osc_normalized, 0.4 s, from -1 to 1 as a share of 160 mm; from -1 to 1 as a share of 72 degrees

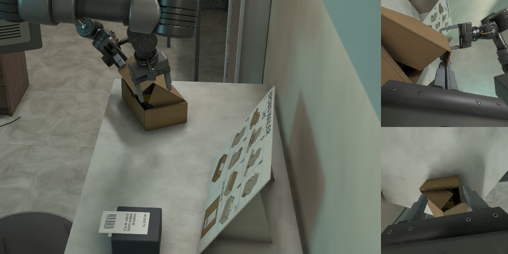R 447 -187 157, 23 14 -96, -97 1 -23, 81. L 424 44 139, -1 -100 0, -58 0 81, 2. Base. Camera -102 -1604 1010, 36 76 -54, 91 -41 3

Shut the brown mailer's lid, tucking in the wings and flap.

[0.025, 0.542, -0.038, 0.000, 0.000, 0.000, -0.48, 0.034, 0.006, -0.050, -0.002, -0.176, 0.000, 1.00, 0.000, 0.000, 0.000]
